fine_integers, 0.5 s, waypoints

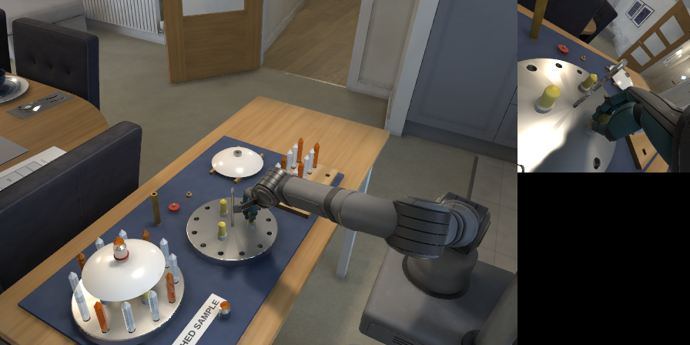R 513 67 889, 5 0 -100, 69 -73 4, 4, tips 13 29 103, 21 41 103, 7 52 105. Base. Camera 144 774 1607, 36 -72 -59, -88 -47 4
51281,6733,88884,28972,11518,705,441,1321,2948,10337,2130,4073,10307,684,5225,10476,0,0,0

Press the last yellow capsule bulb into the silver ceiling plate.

51246,6757,87945,29019,11518,600,0,1693,5983,8834,1720,3225,9875,404,3406,9682,-7,-12,-1
